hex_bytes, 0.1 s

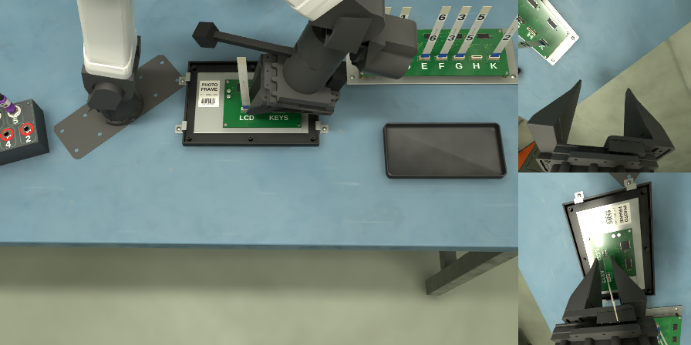R -37 669 358, -30 95 0, 2 0 100, 22. L 440 605 487, -4 100 7, 79 -1 61, 75. Camera 1509, -4 93 35, 100 4 0

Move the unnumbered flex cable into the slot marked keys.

81C804819800800800B47800800800800800800000
